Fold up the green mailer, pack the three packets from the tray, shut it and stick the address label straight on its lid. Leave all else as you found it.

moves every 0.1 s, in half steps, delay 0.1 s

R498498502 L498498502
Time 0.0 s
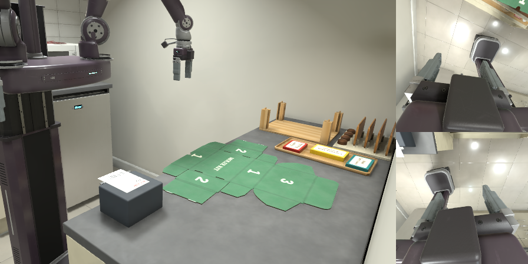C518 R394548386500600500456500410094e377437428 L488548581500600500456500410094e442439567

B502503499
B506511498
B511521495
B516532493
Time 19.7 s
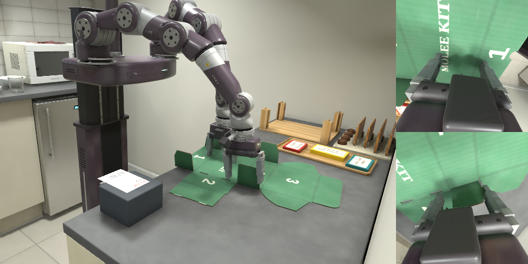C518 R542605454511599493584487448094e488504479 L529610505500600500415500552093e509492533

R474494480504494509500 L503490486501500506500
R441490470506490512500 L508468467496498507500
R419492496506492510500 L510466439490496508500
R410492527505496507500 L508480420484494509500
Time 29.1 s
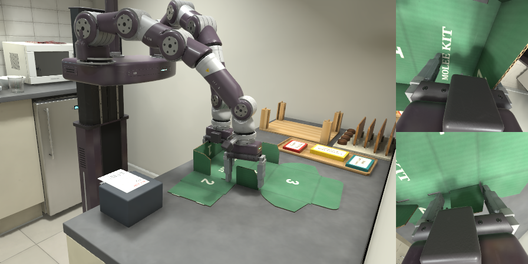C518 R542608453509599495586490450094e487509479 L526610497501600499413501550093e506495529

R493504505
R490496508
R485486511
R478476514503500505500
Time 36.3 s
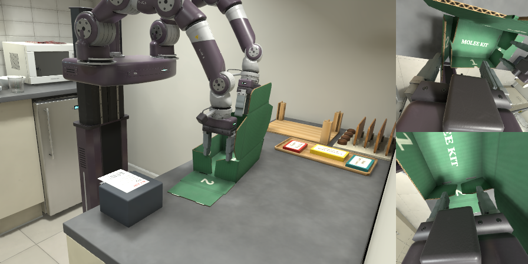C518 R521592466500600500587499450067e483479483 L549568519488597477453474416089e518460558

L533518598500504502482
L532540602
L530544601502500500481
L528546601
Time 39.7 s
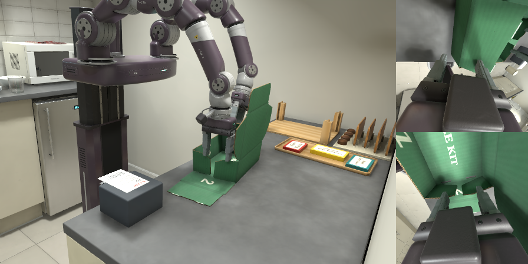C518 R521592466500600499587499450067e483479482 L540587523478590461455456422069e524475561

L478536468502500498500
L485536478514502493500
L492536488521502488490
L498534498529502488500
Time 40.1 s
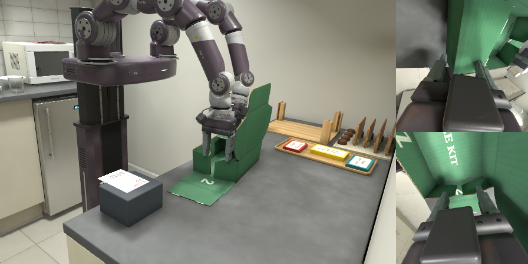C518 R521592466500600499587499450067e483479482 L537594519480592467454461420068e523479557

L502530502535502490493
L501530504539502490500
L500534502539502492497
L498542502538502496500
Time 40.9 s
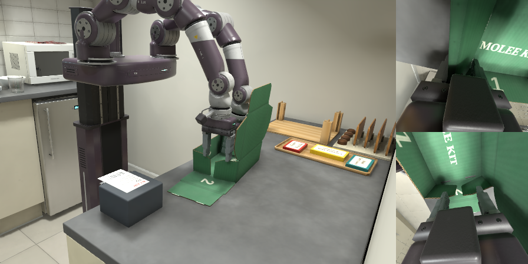C518 R521592465501600499587499450066e482479482 L537608521482598511450500413035e522492539

L506494512501500523490
L508492512503500521488
L508492512506500518490
L504494509508500508490
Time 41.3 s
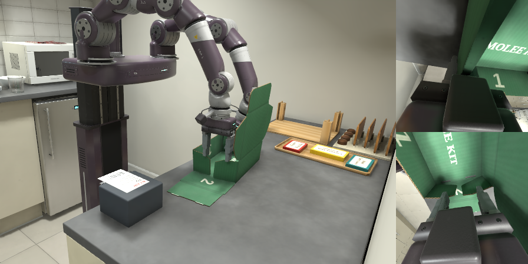C518 R521593466501600499586499450067e482479482 L538606523467594512450494413019e526497542

L503498507508500502490
L501500504505500497500
L500500502505500497492
L500498502505500497500
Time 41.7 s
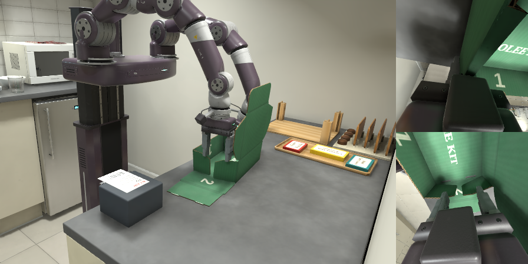C518 R521593466501600499587499450067e482479482 L539606523468593517450498414014e526498541

hold
L498498500502498500500
hold
hold
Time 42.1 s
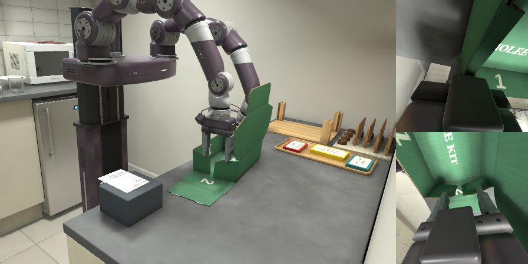C518 R521593466501600499587499450067e482479482 L539606524469593519450500414013e525498540

L498500498
R492522506
R496522509
R499522514
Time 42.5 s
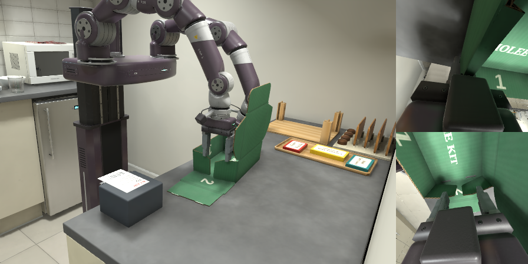C518 R521593466501600499586499450067e482479482 L539606524468593519450500414013e525498540

R502520517
R501514515503500503500
R495490503503506503500
R488466491504516501493
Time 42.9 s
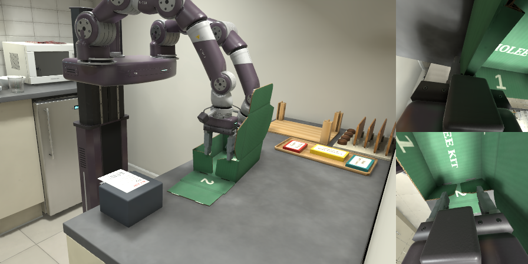C518 R522592468500600500586500449068e483479484 L539607524468593518450500414013e525498540

R477464484502536498500
R467480484504554499495
R465492484504562501500
R465494482504564501496
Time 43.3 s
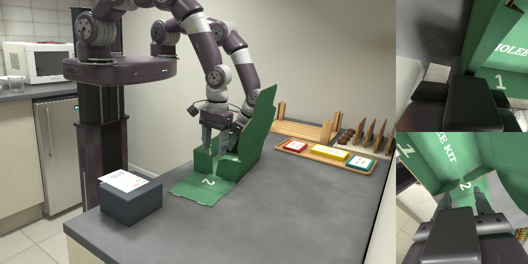C518 R517587464500600502567501426055e480473482 L539606523468593519450500413013e525498540

R467498482504564501500
R468502480504564501500
R467508474502562500500
R471516467502562500514
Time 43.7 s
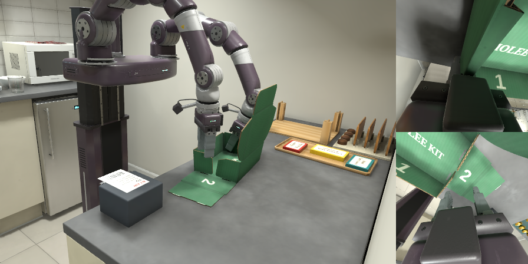C518 R509587459502600504520504402051e475471476 L539606523468593519450500413013e525498540

R477528458502562502500
R479542448501564504519
R483554441499564504500
R485562439500560502509
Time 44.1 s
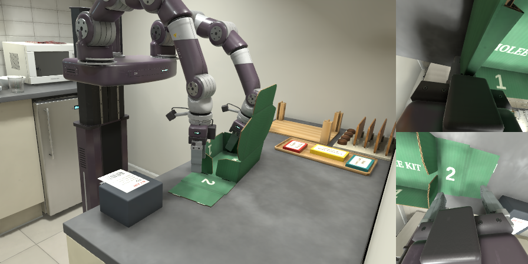C518 R506594450501600505479505402084e474476471 L539606523468593519450500413013e525498540

R489570450498548502500
R492572465498534502500
R493558484
R498534498498504500500
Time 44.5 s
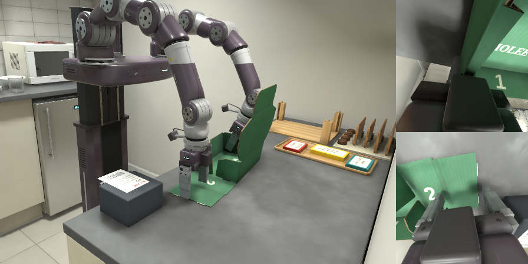C518 R503609441501600504449504414093e474491463 L539606523468593518450500413013e525498540

R500514502
hold
hold
hold
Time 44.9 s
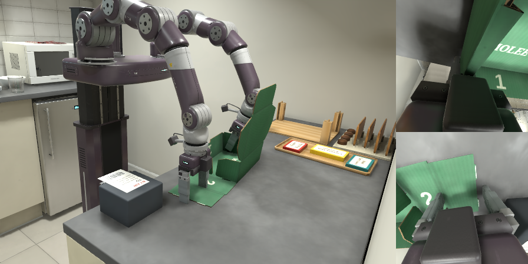C518 R503611440501600503448503414093e474494463 L539606523468593518450500413013e525498540

R506508510502502498500
R513508515502506498500
R514508518
R512506517502500500500
R507500514505498507500
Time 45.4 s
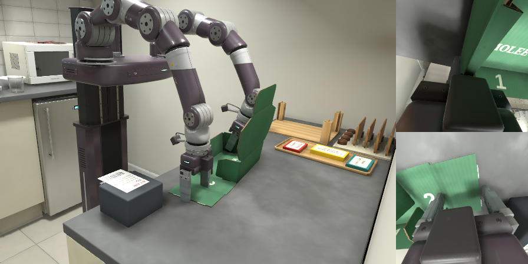C518 R505611442501600503445503416092e475495464 L539606523468593518450500413013e525498540

R504494511508498518500
R502488509506498526500
R502480511504500530500
R501470513502500525500
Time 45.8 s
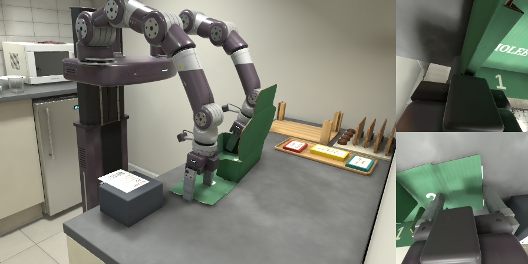C518 R506610443487599506446498416094e479499466 L539606523468593518451500413013e525498541

R505458515507500516500
R507444522514500503500
R512432527518500492500
R516424537519500482500
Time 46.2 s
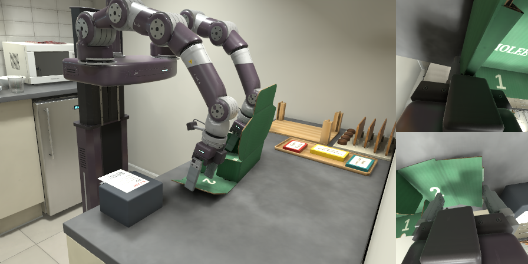C518 R507600445479597512446498416094e480492466 L539606523468593518451500413013e525497541

R521420544514500473500
R525424551509502469500
R528430556507502471500
R533440563504504472500
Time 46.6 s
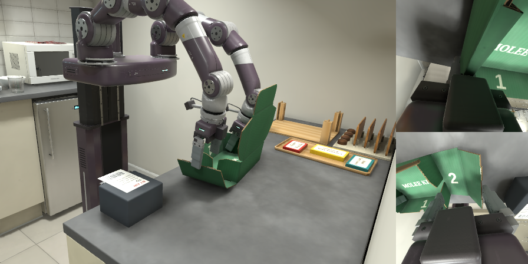C518 R512585454497598520447515417093e475473470 L539606523468593519450500413013e525498540

R537450570504504474500
R540464577504502482500
R536470568
R506460518505496497500
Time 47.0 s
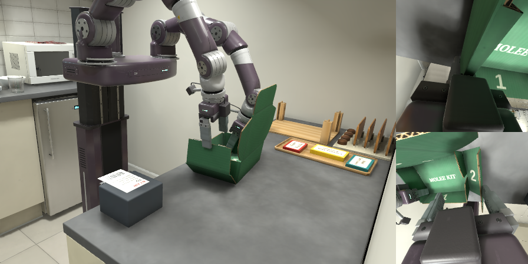C518 R520575468513597521448524418093e475465479 L539606523468593518450500413013e525498540

R472450463502490498496
R444478430
R432516421502496500481
R426538420
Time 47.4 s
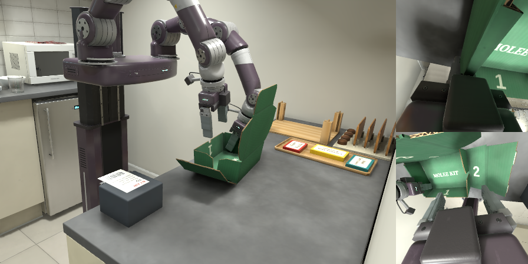C518 R514570461513597523452526416075e468462472 L539606523468593518450500413013e525498540

R427544418500500500481 L500498502
R428544422
R427548424498500502483
R432558431
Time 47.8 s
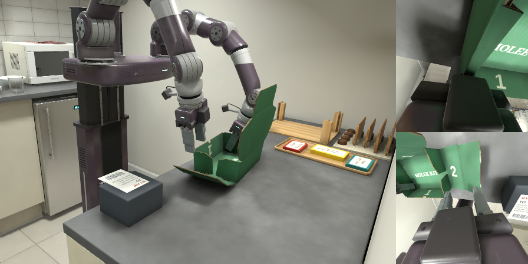C518 R500579444513596524452527417037e462469460 L539606523468593518450500413013e525498540

R439566443
R462544467
R486516489
hold
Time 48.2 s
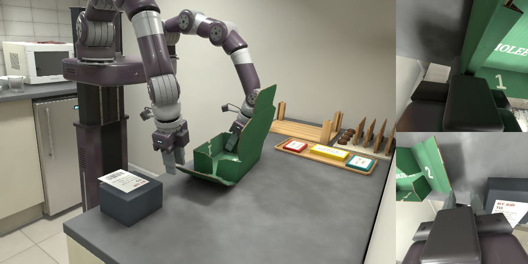C518 R490589434513596524452527416034e458477453 L539606523468593519450500413013e525498540

hold
hold
hold
R495498503
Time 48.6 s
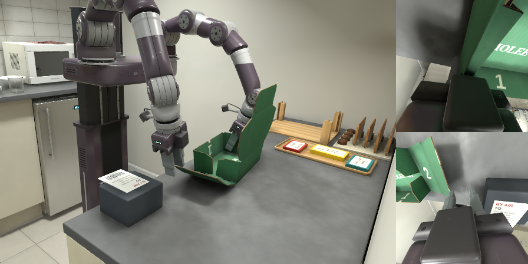C518 R490589434512597523452526416034e458477454 L539606523468593519450500413013e525498540

R495496505
R495496505
R497496503
hold
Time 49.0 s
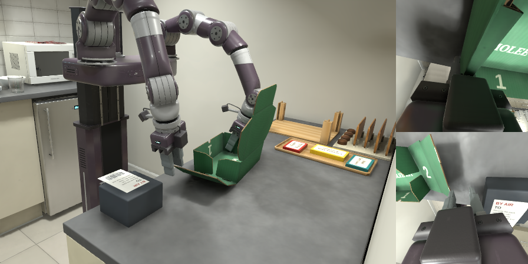C518 R489589435512597523452526416034e458476454 L539606523468593519450500413013e525498540

hold
R506536510500500500496
R514564520
R522526540500500498500
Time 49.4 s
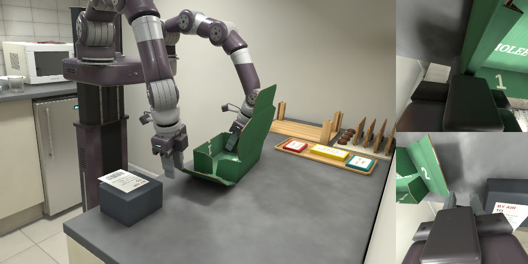C518 R490596436512597523452526416030e460482453 L539606523468593519450500413013e525498540

R530462556503500497505
R534434567505500495500
R533438569507500495510
R535452570509500496500
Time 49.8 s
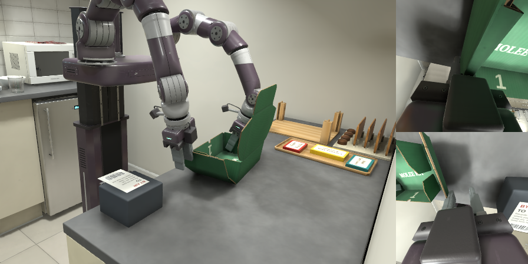C518 R497586449515595526453530417045e463472461 L539606523468593518450500413013e525498540

R537466570509500496510
R539480571510500494500
R536494568510500494510
R531508562512500494500
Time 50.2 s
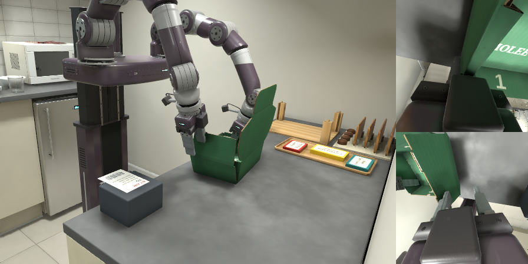C518 R506582463518593532454536419065e467469468 L539606523468593518450500413013e525498540

R524518555514500493505
R520530546512498492500
R518538537510500494500
R517538535502500498500
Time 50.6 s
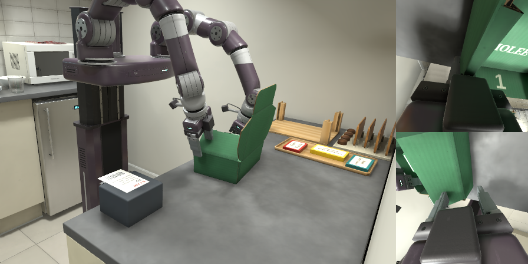C518 R510587472521590539456544422070e470473470 L539606523468593518450500413013e525498540

R517538535496500501497
R511536525488500508500
R503536513479500512491
R497532503473498519500
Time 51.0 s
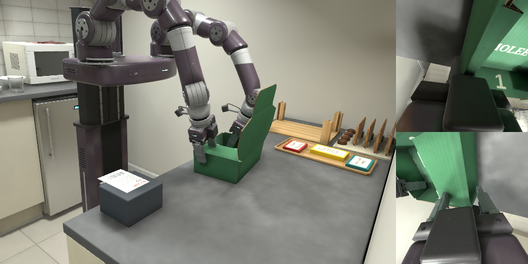C518 R514596477517593532454536419060e476480475 L539606523468593518450500413013e525498540

R496530499472498524492
R496530499471498528500
R496532499472498531500
R496542501479498530500
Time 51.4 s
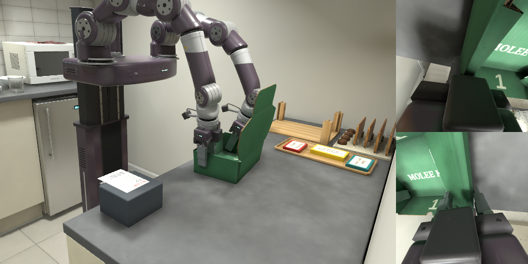C518 R513602477498599514451511414052e484483482 L539606523468593518450500413013e525498540

R494546501486498527497
R489530495497500522500
R487510493506500518486
R488496489515500514500
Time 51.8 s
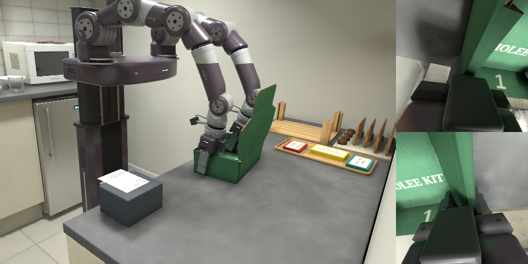C518 R512609476481598510451500413036e488493483 L539606523468593518450500413013e525498541

R492492490518500512490
R492490488515500514490
R492490490511500513490
R495494495506500510487
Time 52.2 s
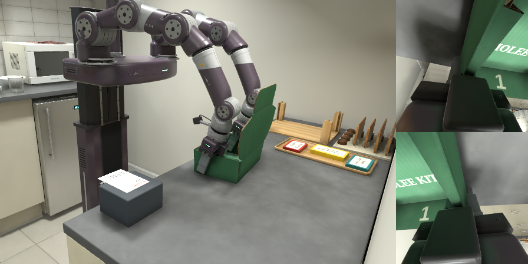C518 R510607474472593522451505413018e488498479 L539606523467593518451499413013e525498541

R497496497499500506491 L499498504500502498500
R496498499495500503500
R498496500495500503492
R498496500497500503500
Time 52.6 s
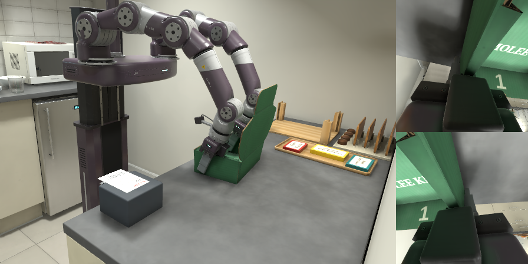C518 R510607474469593519451502413013e488499480 L539606523467593518451500413013e525498540

R500496500497500503500
hold
hold
hold
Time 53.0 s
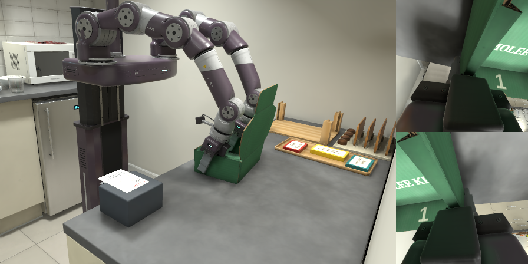C518 R510607473468593518451500413013e489499480 L539606523467593518451500413013e526498541

R479498512502502500508 L479500512500502498508
R465500521502502502500 L465502519500502500500
R469502518 L469506518
R486506509503500505500 L484510509502500502500
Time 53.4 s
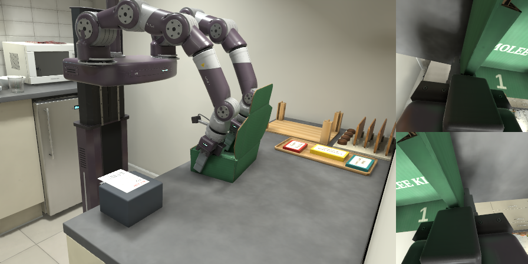C518 R506607476468593518451500413013e488496481 L535606525468593518450500413013e525495541

R495510503505500507500 L493512505503500505500
R495516503505500507500 L493518503503500507500
R495524503506500510500 L493526505504500509500
R493530505507500514500 L491532504508500512508
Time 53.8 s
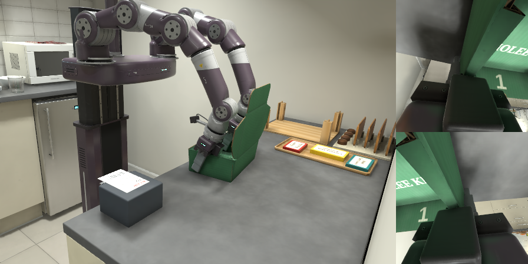C518 R505608476467593518451500413014e488498481 L534607526467593518450500413014e525497540

R490530506509502514508 L490530506
L488528506507500514500
hold
R507504495502500502500 L507504495502500500500
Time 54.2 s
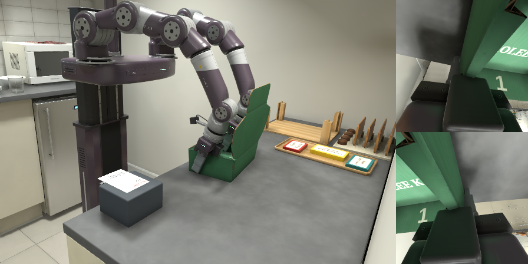C518 R506608476468593518451500413014e489499480 L534608526468593518450500413014e525498540

R507504495502500502500
hold
hold
hold
